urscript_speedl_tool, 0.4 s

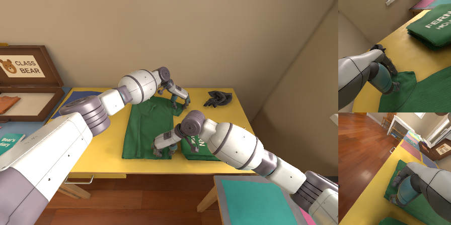R -20 662 324, 0 100 0, -100 0 0, 29, tips 21 33 153, 30 83 154, 6 83 154. L 69 662 649, 1 100 -1, -100 1 0, 30, tips 21 -32 153, 30 -83 154, 6 -83 154. Base. Head 0 48. Camera 1423, 0 74 67, 100 0 0

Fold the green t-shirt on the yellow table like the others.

speedl(in_tool([0.001, 0.014, 0.000, 0.00, 0.00, 0.00]), a=5) # right
rq_move(222) # right
set_thumb([0.000, 0.008, 0.000]) # right
set_index([0.000, -0.011, 0.000]) # right
set_middle([0.000, -0.010, 0.000]) # right
speedl(in_tool([-0.001, 0.011, 0.000, 0.00, 0.00, 0.00]), a=5) # left
rq_move(216) # left
set_thumb([0.000, -0.006, 0.000]) # left
set_index([0.000, 0.006, 0.000]) # left
set_middle([0.000, 0.010, 0.000]) # left
set_base([0.000, 0.000, 0.000])
set_head([0.00, 0.00])
